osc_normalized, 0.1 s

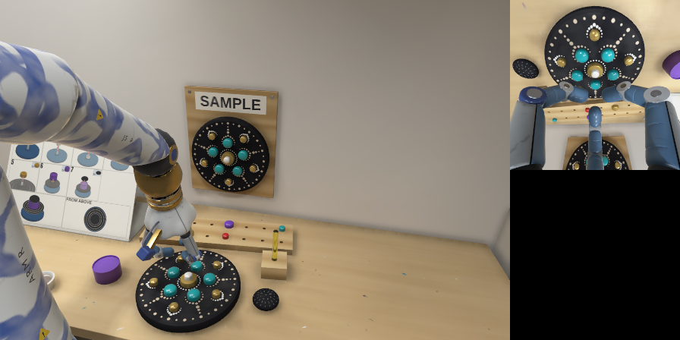R 384 83 931, 24 6 -97, 32 94 14, 21, tips 0 -18 132, 16 9 132, -16 10 132. Base. Camera -44 -263 1377, 82 36 -44, 41 -91 1

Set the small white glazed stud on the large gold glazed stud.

[-0.021, -0.002, 0.052, 0.009, -0.031, 0.000, 0.70, 0.000, 0.000, 0.000, 0.000, 0.000, 0.000, 0.000, 0.000, 0.000, 0.000, 0.000, 0.000]
